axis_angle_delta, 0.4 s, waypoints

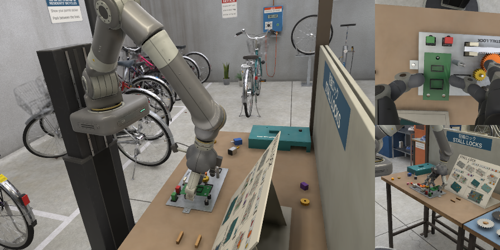R 492 -94 53, -25 1 -97, -13 99 4, 45, tips 0 -36 158, 30 100 174, 0 32 160, -30 106 171. Base. Camera 874 -759 599, -47 80 -38, 88 47 -10

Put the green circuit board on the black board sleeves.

position: 0.0 0.1 -1.4; rotation: -0.53 -0.84 0.09 0.5; gripper: 3.0; thumb: 0.0 0.2 -0.1; index: 0.0 0.0 0.0; middle: 0.0 -0.5 -0.2; ring: 0.0 0.0 0.0
base: 0.0 0.0 0.0
